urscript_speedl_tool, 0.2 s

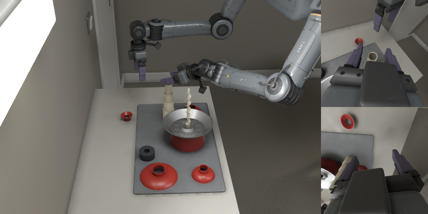R -109 877 1568, 0 100 0, -27 0 96, 94. L 22 829 1431, -72 47 51, 57 0 82, 62. Base. Camera 1918, -1 56 83, 100 2 0

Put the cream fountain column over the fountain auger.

speedl(in_tool([0.000, 0.000, 0.000, 0.00, 0.00, 0.00]), a=5) # right
rq_move(0) # right
speedl(in_tool([-0.101, -0.001, 0.057, 0.00, 0.00, 0.00]), a=5) # left
rq_move(89) # left
set_base([0.000, 0.000, 0.00])
